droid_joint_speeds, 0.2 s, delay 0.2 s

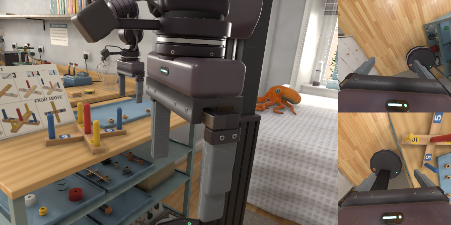R joints 79 35 -106 132 -79 -22 173, 264 -102 218, 0 0 -100, 23 -97 0, 110. L joints -13 107 -11 100 -63 12 103, 375 520 284, 0 1 -100, 0 -100 -1, 110. Torso joints 859. Base. Camera 487 731 419, -39 -87 -29, -92 39 6

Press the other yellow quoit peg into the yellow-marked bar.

done
